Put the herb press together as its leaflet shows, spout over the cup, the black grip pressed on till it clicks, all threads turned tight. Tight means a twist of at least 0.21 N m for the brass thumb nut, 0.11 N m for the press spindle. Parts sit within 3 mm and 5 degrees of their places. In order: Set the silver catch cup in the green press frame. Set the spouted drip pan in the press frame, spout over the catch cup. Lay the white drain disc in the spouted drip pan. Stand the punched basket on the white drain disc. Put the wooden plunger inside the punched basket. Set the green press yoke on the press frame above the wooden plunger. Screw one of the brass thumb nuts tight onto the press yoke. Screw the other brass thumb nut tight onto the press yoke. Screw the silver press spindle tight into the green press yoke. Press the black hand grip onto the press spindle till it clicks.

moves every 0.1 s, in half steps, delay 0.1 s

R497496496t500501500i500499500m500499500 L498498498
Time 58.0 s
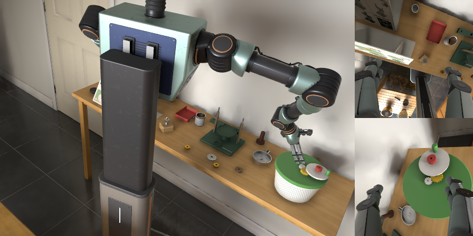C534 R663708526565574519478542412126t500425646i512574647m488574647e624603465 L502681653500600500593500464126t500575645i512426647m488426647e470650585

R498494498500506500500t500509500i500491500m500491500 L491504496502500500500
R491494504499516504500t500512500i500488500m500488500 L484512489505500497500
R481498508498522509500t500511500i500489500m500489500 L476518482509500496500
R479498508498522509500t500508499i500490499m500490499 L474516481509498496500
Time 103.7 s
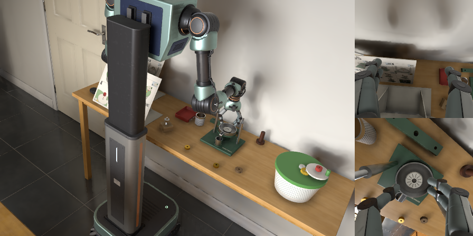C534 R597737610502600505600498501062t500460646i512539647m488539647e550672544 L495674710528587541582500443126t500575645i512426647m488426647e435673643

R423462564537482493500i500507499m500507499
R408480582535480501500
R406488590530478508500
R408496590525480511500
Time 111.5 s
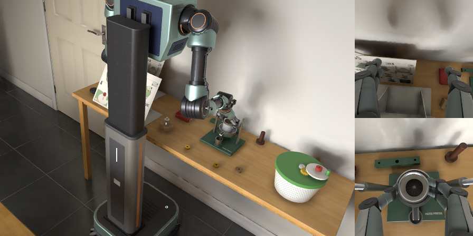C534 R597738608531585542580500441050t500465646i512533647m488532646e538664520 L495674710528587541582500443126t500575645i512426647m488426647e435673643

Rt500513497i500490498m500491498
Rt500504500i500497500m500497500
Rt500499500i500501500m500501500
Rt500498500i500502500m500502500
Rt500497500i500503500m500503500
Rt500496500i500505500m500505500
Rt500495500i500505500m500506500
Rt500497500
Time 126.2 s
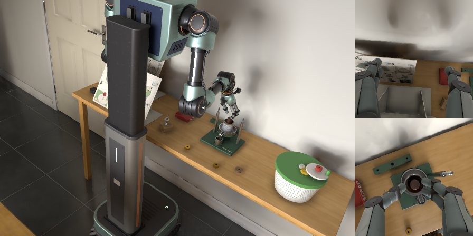C534 R597724609529594516558496419032t500475646i512524646m488524646e536670533 L495674710528587541582500443126t500575645i512426647m488426647e435673643

R507494544495454507500
R511502563492432510500m500505500
R513514575488414511500
R512522579485406509500
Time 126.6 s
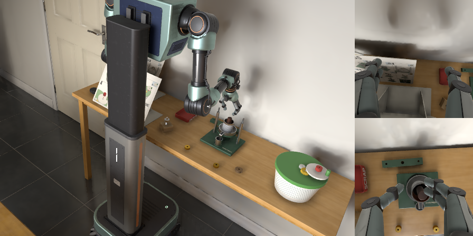C534 R598724620517596521585497447043t500469646i512529646m488529646e543672540 L495673710528587541582500443126t500575645i512426647m488426647e435673643

R510526580485406505500
R509536576484404503500
R507546566484404501500
R503560546483406497500
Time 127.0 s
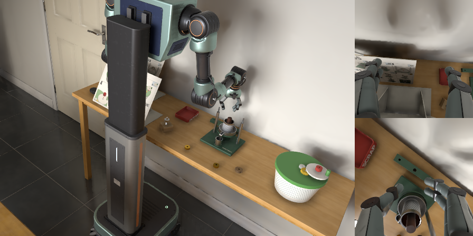C534 R600732636500599515599498513043t500469646i512530646m488530646e551673562 L495674710528587541582500443126t500575645i512426647m488426647e435673643

R502570530484406493500
R500572512486414493500
R499564504490426492500
R498554498495450493500
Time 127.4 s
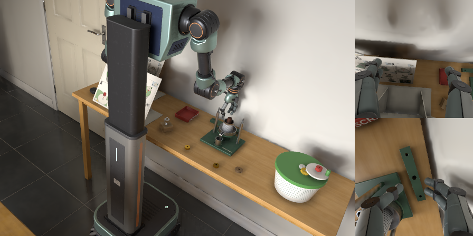C534 R601746642497600502571500570043t500469646i512530646m488530646e554671578 L495674710528587541582500443126t500575645i512426647m488426647e435673643

R498542498497472496500
R499524496500488498500
R500506498500496498500
hold
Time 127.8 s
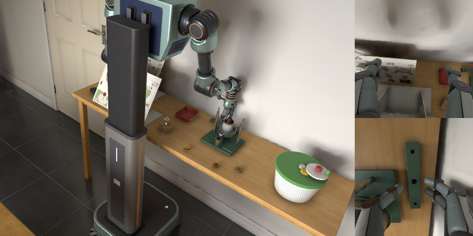C534 R601754642500600500556500583043t500469646i512530646m488530646e555670582 L495674710528587541582500443126t500575645i512426647m488426647e435673643

hold
R502520498502502500500t500504500i500496500m500496500
R505544495t500505500i500495500
R505548495t500505500m500495500
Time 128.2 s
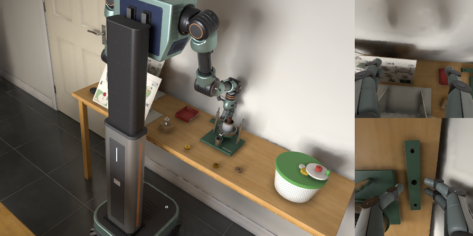C534 R601756642500600500557500582043t500470646i512529646m488529646e555670582 L495674710528587541582500443126t500575645i512426647m488426647e435673643

R502538498t500505500i500495500m500496500
R500520498t500505500i500495500m500496500
Rt500505500m500496500
R498498498t500501500i500495500m500496500
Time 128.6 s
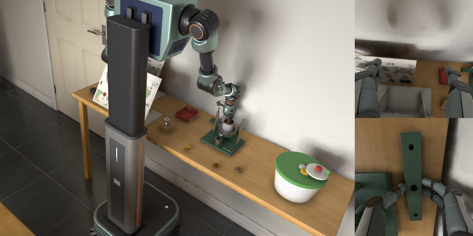C534 R601764641500600500557500582030t500476646i512523647m488524646e558668586 L495674710528587541582500443126t500575645i512426647m488426647e435673643

Rt500502500i500499500m500499500
Rt500510497i500493498m500494498
Rt500519493i500486496m500487496
Rt500525489i500481493m500482493
Rt500523490
Rt500523490i500481493m500482494
hold
R500492498
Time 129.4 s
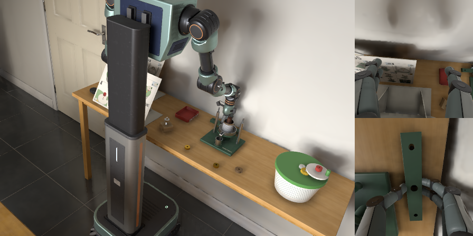C534 R601764641500600500557500582026t500479645i512522646m488522646e558668585 L495674710528587541582500443126t500575645i512426647m488426647e435673643

R502460498502502498500
R505424493503502495500
R520398478506500489500
R532390455507500482500
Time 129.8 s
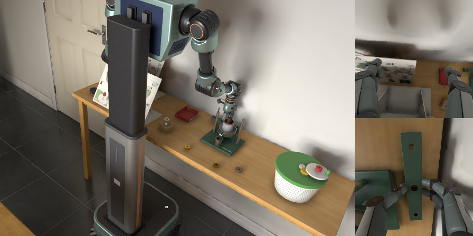C534 R602757641502600501558498582026t500479645i512522646m488522646e555670581 L495674710528587541582500443126t500575645i512426647m488426647e435673643

R547390440508502480500
R554400434510502480500
R560408431510502480500
R563406428508502478500
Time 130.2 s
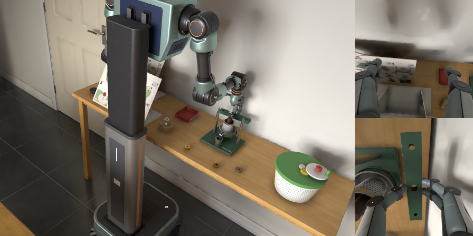C534 R609739631513599506557488581026t500479645i512522646m488522646e553673563 L495673710528587541582500443126t500575645i512426647m488426647e434673643

R563406426508502478500
R557410427510502478500
R555412430510502478500
R554416432508500480500
